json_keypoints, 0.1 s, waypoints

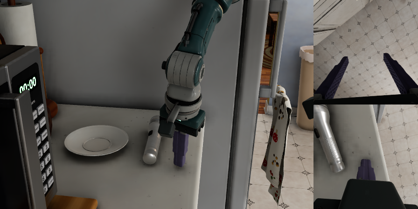R 217 -385 20, -14 -20 -97, -43 90 -12, 0. L 242 -1 114, 0 0 -100, -96 -27 0, 80. Camera 664 146 452, -54 -74 -40, -81 59 0
{"right": {"points": [233.2, -360.7, 136.7, 220.8, -393.6, 21.5, 212.3, -375.7, 19.1]}, "left": {"points": [241.7, -0.6, 234.4, 193.6, -14.2, 114.4, 289.8, 13.1, 114.4]}}

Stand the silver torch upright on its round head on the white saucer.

{"right": {"points": [238.1, -362.5, 146.3, 228.4, -416.1, 35.3, 212.8, -359.0, 25.3]}, "left": {"points": [241.7, -0.4, 233.6, 193.6, -14.1, 113.6, 289.8, 13.2, 113.6]}}
